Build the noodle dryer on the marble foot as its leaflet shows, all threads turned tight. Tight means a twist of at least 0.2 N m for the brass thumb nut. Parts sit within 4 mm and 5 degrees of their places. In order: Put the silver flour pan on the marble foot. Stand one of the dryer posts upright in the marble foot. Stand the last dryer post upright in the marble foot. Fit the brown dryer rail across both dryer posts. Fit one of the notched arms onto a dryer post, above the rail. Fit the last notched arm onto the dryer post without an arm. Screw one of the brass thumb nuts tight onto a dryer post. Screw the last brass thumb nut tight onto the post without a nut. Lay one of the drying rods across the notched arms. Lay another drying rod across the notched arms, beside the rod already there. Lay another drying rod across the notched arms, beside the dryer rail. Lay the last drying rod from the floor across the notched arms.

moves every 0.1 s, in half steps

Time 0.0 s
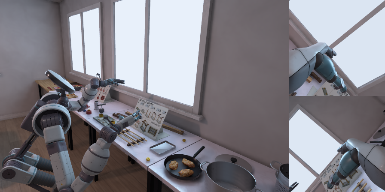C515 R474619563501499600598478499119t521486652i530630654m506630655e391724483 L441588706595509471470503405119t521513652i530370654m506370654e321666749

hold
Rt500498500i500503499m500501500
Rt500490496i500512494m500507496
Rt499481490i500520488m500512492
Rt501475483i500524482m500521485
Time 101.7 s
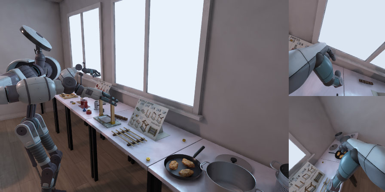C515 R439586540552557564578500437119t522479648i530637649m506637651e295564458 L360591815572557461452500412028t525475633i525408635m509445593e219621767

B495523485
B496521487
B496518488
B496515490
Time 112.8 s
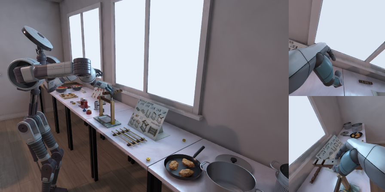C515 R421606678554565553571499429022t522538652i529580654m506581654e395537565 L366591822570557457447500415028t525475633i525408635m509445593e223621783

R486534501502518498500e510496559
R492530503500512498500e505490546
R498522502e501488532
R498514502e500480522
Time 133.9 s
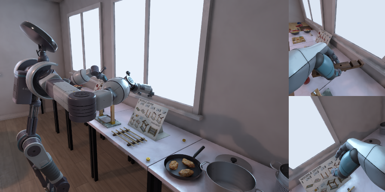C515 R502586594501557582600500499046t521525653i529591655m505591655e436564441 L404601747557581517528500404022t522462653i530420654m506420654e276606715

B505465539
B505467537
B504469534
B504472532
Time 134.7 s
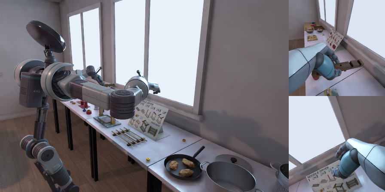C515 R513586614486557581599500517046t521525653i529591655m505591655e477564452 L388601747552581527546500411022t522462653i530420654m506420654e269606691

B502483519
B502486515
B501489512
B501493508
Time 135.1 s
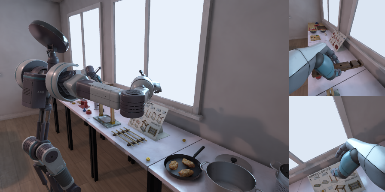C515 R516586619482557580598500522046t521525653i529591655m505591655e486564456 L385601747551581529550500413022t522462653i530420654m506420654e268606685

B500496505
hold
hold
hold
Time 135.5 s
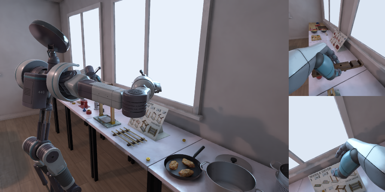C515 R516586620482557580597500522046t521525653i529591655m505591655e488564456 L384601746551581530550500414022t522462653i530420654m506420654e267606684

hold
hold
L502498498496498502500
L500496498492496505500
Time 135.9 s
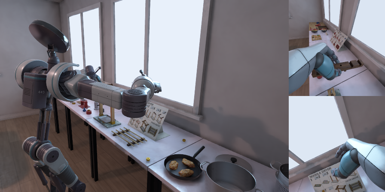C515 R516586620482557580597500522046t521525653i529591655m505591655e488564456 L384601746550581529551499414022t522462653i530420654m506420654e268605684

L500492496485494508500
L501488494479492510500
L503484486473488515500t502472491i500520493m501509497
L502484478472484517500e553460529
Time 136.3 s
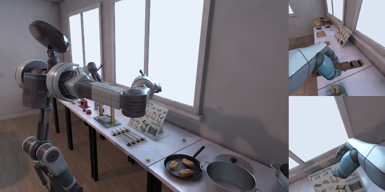C515 R516586621482557580597500522046t521525653i529591655m505591655e488564456 L383599744542589519557490419022t522462653i530420654m506420654e276603688

L500488466476484517500e524428534
L495492456483486514500e488392535
L489504447493488507500e464396526
L486510441506490499500e457424512
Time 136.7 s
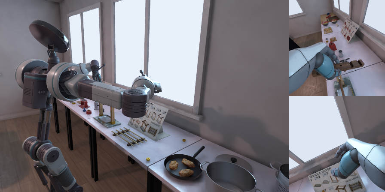C515 R516586621482557580597500522046t521525653i529591655m505591655e488564456 L382599734534593515566488426022t522462653i531421654m506419654e276586694

L488522445517494494500e454458501
L492528457527500489500e449476493
L493528473529504485500e448490487
L494532483527506485500e454506485
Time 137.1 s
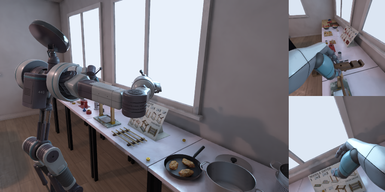C515 R516586620482557580597500522046t521525653i529591655m505591655e488564456 L381603728539587530566496425022t522462653i531421654m506419654e266580693

L497530490519506488500
L497530494511504493500t504472490m500510496
L500522498506502495500
L500516500
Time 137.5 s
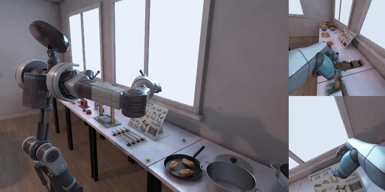C515 R516586620482557580597500522046t521525653i529591655m505591655e488564456 L381609727546581537564500423022t522462653i531421654m506420654e261583691

L500508500
hold
L500502500
hold
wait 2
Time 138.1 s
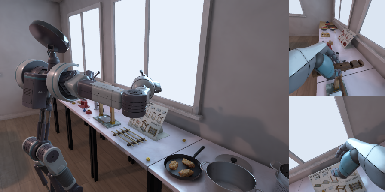C515 R516586620482557580597500522046t521525653i529591655m505591655e488564456 L381610727546581537563499423022t522462653i531421654m506420654e261583690

L500502500
L498506500
L498512502500498498500
L498514502
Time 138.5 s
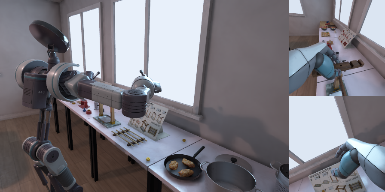C515 R516586620482557580597500522046t521525653i529591655m505591655e488564456 L381612727546581537564499423022t522462653i531421654m506420654e261584690

L500514500
L500510500
L500510500
L500512500
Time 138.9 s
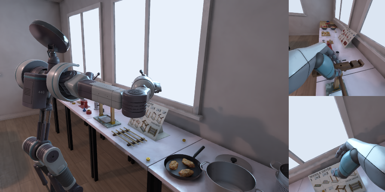C515 R516586620482557580597500522046t521525653i529591655m505591655e488564456 L381614727546581537564499423022t522462653i531421654m506420654e261585690

L500518500
L500526500
L500532500e498506496
L500532498
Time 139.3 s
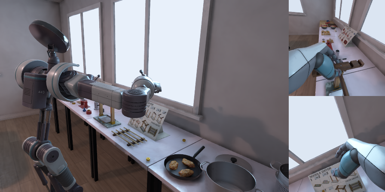C515 R516586620482557580597500522046t521525653i529591655m505591655e488564456 L381620727546581537564499423022t522462653i531421654m506420654e260587689

L500522500
L500518498
L500508500
L500504500
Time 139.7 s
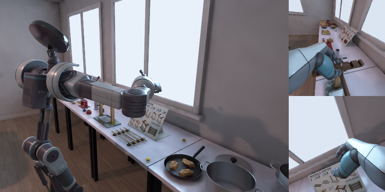C515 R516586620482557580597500522046t521525653i529591655m505591655e488564456 L381623727546581537564499423022t522462653i531421654m506420654e260588688

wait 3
Rt500499500i501502500
Rt500491502i501511502m501506501
Rt500477502i503525502m501519502
Rt500469500i503529500m503529501
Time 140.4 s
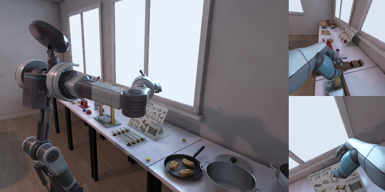C515 R516586620482557580597500522064t521516655i531603657m506598656e488564456 L381623727546581537564499423022t522462653i531421654m506420654e260588688

Rt501475498i503526497m503530499
Rt500481497i502516497m502522498
hold
hold
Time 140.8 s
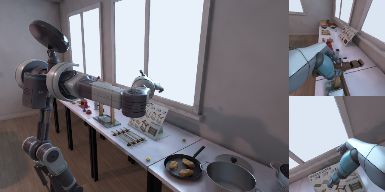C515 R516586620482557580597500522119t521487652i534629654m509629655e488564456 L381623727546581537564499423022t522462653i531421654m506420654e260588688

hold
R510498495498498498500t500507501i500496500m500497499 Lt502485496i499510497m500505498
R523496490496496496500t500511502i500493501m500493500 L500498498t501500500i500501500m500501500
R543500484489494493500t500513501i500490500m500490500 Lt500501500i500499500m500499500
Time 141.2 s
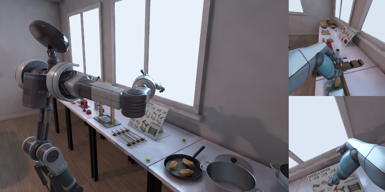C515 R519586619481559578597499524108t522495653i533620657m509625654e488564456 L381623727546581537564499423024t522464653i530420655m506419654e260588688

R560508478483490490500t500512500i500494498m500489500 L500498498
R576524474476488486500t500510500i500497498m500489500 L500498500t500500499i500499500m500498500
R586538473474486485500t500510500i500497499m500489500 L498496500i500499500
R588554475472486483500t500510500i500494500m500489500 L494484497t500504500i500495500m500495500
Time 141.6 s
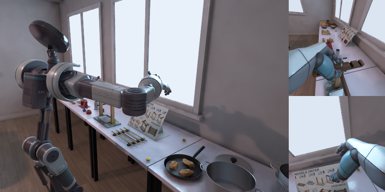C515 R534592613481573566594495533085t522508654i533615655m509612655e488562456 L380622727546581537564499423028t522465653i531418655m506417654e260588688

R586562477474486485500t500511500i500490500m500489500 L489470491t499510500i500491500m500492500
R580570480474488485500t500510500i500489500m500489500 L480452486t499511500i500491500m500491500
R579576482474490487500t500509500i500489500m500489500 L474440485502504500500t499507500i499495500m500495500e470468497
R577580486476490486500t500508500i500489500m500489500 L463430490504510496500e444456488
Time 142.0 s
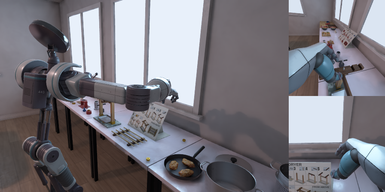C515 R551608609483585550590493543060t522519653i533601655m509598655e492558462 L376612724547580537563500422046t521476653i530409655m506409654e256584688

R575584488476492486500t500508500i500489500m500489500 L452430499503516494500e417450474
R569586491476492486500t500507500i500489500m500495500 L435434511505524489500e384446452
R566586493478490486500t500502500i500495500m500496500 L422436522507530487500e360438430
R564590493477490488500t500503500i500495500e528482559 L407442532507530485500e346430407
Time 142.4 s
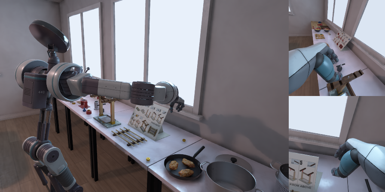C515 R566626606488593535586492551044t522526654i533590655m509590655e497555471 L363598726558575532549499413047t521476653i530409655m506409654e235574680

R562592496477492488500t500504499i500497499m500496499 L399446537506530483500
R562590500476492486500t500501500i500498500m500499500 L393450537508528481500
R556602500476490486500t500501500 L393462535508526481500
R553604505477490488500t500499500e527494586 L402470528508524479500
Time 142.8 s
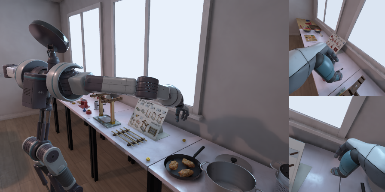C515 R578646605494598518581494558040t522528653i533588655m509588655e503553486 L343589733572566523531499405047t521476653i530409655m506409654e208558657

R551604507477492488500e526498596 L418478521508520481500
R545606509477492488500e522506598 L441490514507514485500
R537606510481494490500 L463496510503508490500
R527602511485496493500e512538577 L483504506501502494500
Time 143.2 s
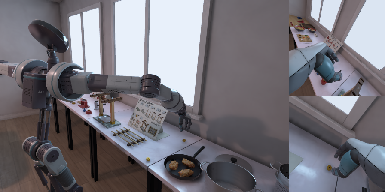C515 R587667605499600503578499563040t522528653i533588655m509588655e508554505 L333586735579558518523500403047t521476653i530409655m506409654e197549642

R523584510492498497500e506550554
R515560507496500498500e504544536 L500500498500500498500
R508538501e502530520
R502518502e501516508
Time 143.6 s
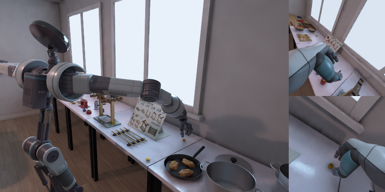C515 R589678607500600500577500563040t522528653i533588655m509588655e509562514 L333586735580557519523500403047t521476653i530409655m506409654e197548641

L498498500
hold
hold
hold
hold
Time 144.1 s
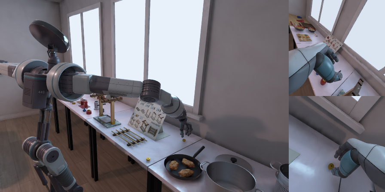C515 R589679607500600500577500563040t522528653i533588655m509588655e509563514 L333586735580557519523500403047t521476653i530409655m506409654e196548641

R496508500498500500500
R494516501
R494530501
R496538500
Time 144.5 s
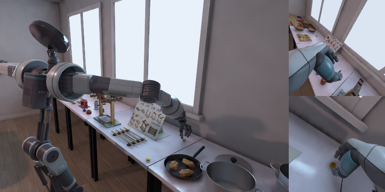C515 R588683607500600499577500563040t522528653i533588655m509588655e509564515 L332586735580557519523500403047t521476653i530409655m506409654e196548641

R498542500
R500536500
R500524500
R500514500 L500500500
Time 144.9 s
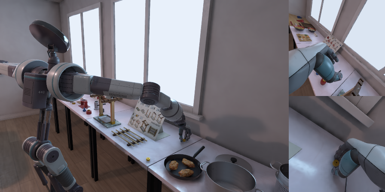C515 R588689607500600500577500563040t522528653i533588655m509588655e509568519 L333586735580557519523500403047t521476653i530409655m506409654e197548641

R500506500
hold
hold
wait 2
Rt500503500i500496500m500496500
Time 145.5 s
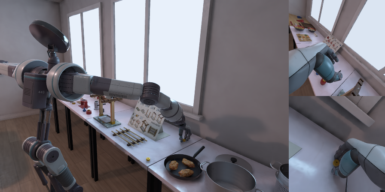C515 R588690607500600500577500563040t522528653i533588655m509588655e509568519 L333586735580557519523500403047t521476653i530409655m506409654e197548641

Rt500505500i500495500m500495500
Ri500495500m500495500
Rt500504500i500494500m500495500
Rt500503500i500495500m500495500
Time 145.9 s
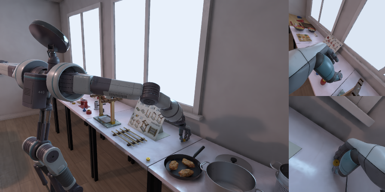C515 R588690607500600500577500563028t522533653i533581655m509582655e509568519 L333586735580557519523500403047t521476653i530409655m506409654e197548641

Rt500503500i500494500m500495500
Rt500504500i500494500m500495500
Ri500494500m500495500
Rt499504500i500499500m500495500
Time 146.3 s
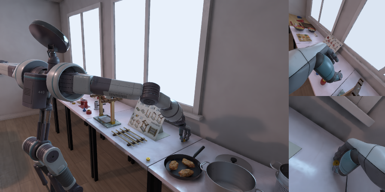C515 R588690607500600500577500563020t522535653i534576655m509576655e509568519 L333586735580557519523500403047t521476653i530409655m506409654e197548641

Rt500499500m500495500
Rt500507498i500495498m500498498
Rt501512497i499492498m500496497
R500500500t501510498i500495499m500498498
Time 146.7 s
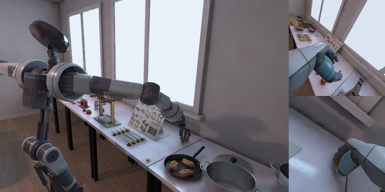C515 R588690607500600500577500563018t521536653i534574655m509575654e509568519 L333586735580557519523500403047t521476653i530409655m506409654e197548641

R500494500t501510498i499495499m500496499
R500482500t502511497i499494498m500495498
R500468500500498500500t502512497
R495450494t502513497i499492498m500494498
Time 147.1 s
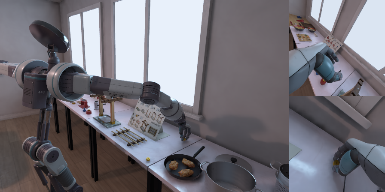C515 R588686607500600499577500564018t522537653i534575655m509575654e509567517 L333586735580557519523500403047t521476653i530409655m506409654e197548641

R487434487502494502500
R474422481504492504500t502514497m500493498
R459416476506490503500t502515496i498491497m499492497
R443414478506490503500t502517495e484466407
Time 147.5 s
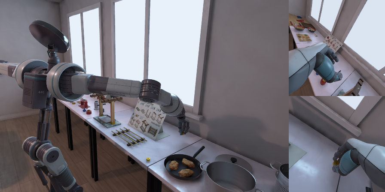C515 R582670603499600503573499568017t522537653i534574655m509575655e508560503 L333586735580557519523500403047t521476653i530409655m506409654e197548641

R430416483506490501500t502518495i498490497m499491496e480470408
R419420492504490502500m500492496
R411426499502492504500
R408428509502494504500
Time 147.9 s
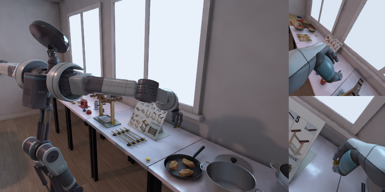C515 R566654602498600505569497572016t522537653i535574655m509575654e503556486 L333586735580557519523500403047t521476653i530409655m506409654e197548641

R407432516502496504500
R406436520502496502500
R404438524500496502500
R402442528
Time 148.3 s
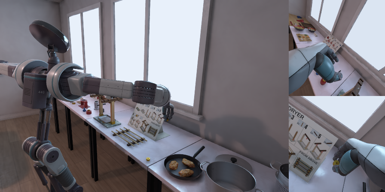C515 R547641606498600507568497574016t522537653i535574655m509575654e500556476 L333586735580557519523500403047t521476653i530409655m506409654e197548641

R403442530500498502500
R403444534
R401448538500498502500
R402452540
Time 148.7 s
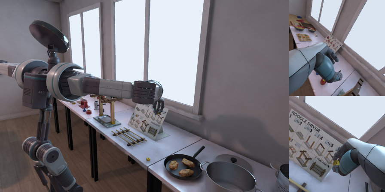C515 R527630613498600507567496574016t522537653i535574655m509575654e499555475 L333586735580557519523500403047t521476653i530409655m506409654e197548641

R402452542e513480529
R404454544
R400450546
R398452549
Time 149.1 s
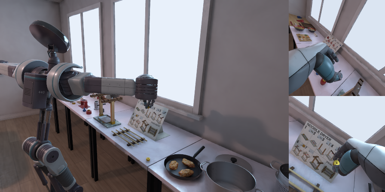C515 R507620622498600507567496574016t522537653i535574655m509575654e502551482 L333586735580557519523500403047t521476653i530409655m506409654e197548641

R402460548t503518495i497490496
R403464550
R405464554498502500500
R405466556e518462595
